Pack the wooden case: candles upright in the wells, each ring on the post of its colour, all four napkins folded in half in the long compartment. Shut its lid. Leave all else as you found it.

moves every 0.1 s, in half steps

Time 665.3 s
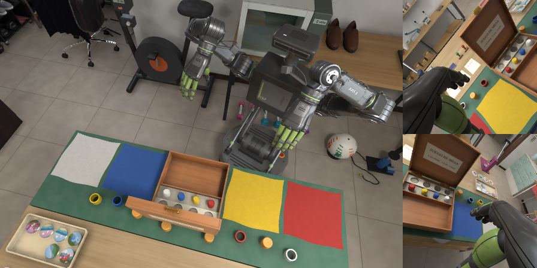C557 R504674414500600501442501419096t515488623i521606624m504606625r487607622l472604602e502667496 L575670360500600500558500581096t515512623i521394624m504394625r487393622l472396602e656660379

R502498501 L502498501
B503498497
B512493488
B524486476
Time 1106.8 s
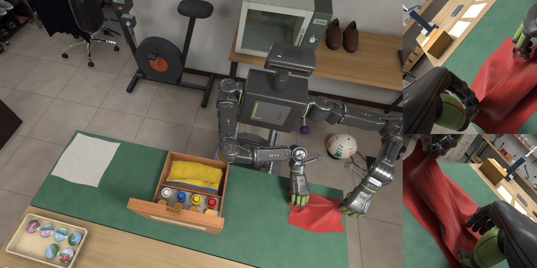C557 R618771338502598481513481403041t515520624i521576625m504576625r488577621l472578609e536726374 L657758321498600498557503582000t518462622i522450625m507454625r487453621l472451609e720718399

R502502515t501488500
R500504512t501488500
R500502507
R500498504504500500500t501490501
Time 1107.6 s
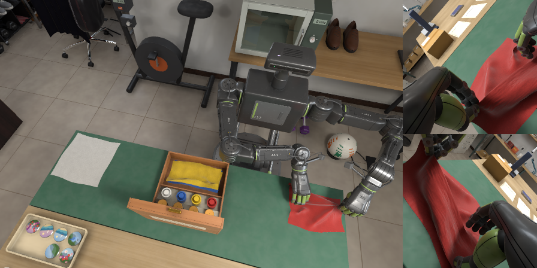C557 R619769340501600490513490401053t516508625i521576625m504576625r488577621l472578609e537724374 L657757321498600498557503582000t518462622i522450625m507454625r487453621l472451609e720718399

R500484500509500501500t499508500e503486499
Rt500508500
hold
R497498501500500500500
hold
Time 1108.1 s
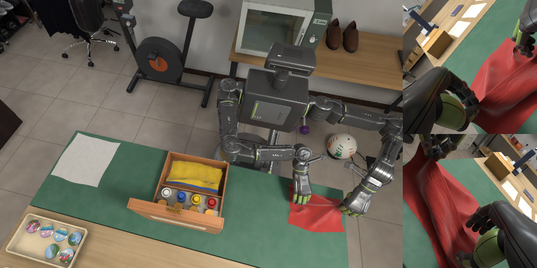C557 R619767340501600493514493401044t515517625i521576625m504576625r488577621l472578609e537722374 L657758321498600499557503582000t518462622i522450625m507454625r487453621l472451609e720718399

R498498499t500501500r500498500l500498500
R496498491503500499500t500507499i500497500m500499500
R494498482507502500500t500501500i501500500m500501500
R494498480507502500500t500508499i500496500m500498500
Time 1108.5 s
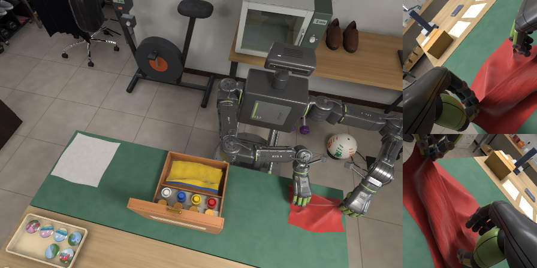C557 R618767338501600496513496401040t515521624i521575625m504576625r488575621l472577609e537722374 L657757321498600498557503582000t518462622i522450625m507454625r487453621l472451609e720718399

R494498482506502501500t500498500i500499500
R496498488
R495498492502500501500i500501500
R498500496
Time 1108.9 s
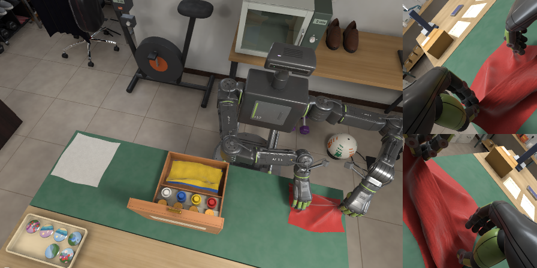C557 R617767334500600499512499401039t515520624i521574625m504574625r488575621l472577609e537722374 L657758321498600498557503582000t518462622i522450625m507454625r487453621l472451609e720718399

R498504499
R499506502
R499508502
R497510501
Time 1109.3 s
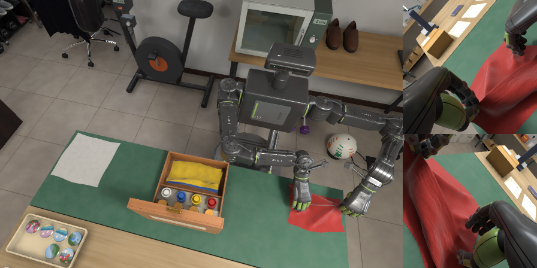C557 R617769334500600499512500401040t515519624i521574625m504574625r488575621l472577609e538723374 L657758321498600498557503582000t518462622i522450625m507454625r487453621l472451609e720718399

R497512501
R497514501
R499514502
hold
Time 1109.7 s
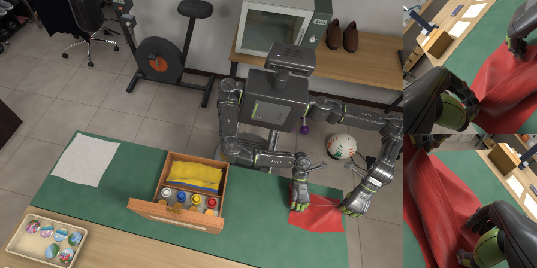C557 R617772334500600499512499401040t515519624i521574625m504574625r488575621l472577609e537725374 L657758321498600498557503582000t518462622i522450625m507454625r487453621l472451609e720718399

hold
R499500502
hold
Rt500505500i500495500m500496500r500495500l500494500
hold
Ri500495500m500496500l501495500
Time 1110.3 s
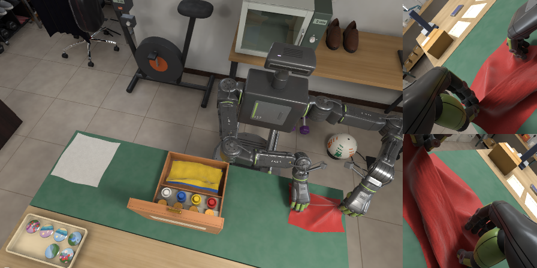C557 R617772334500600500512500401035t515520624i521570625m504571625r488571621l472571609e537725374 L657757321498600498557503582000t518462622i522450625m507454625r487453621l472451609e720718399

Rt500505500i500495500m500496500r500496500l501495500
Rt500505500i500495500m500496500r500496500l500495500
Rt500506500i500495500m500496500r500496500l500495500
Rt500507500i500495500m500496501r500496500l500495500
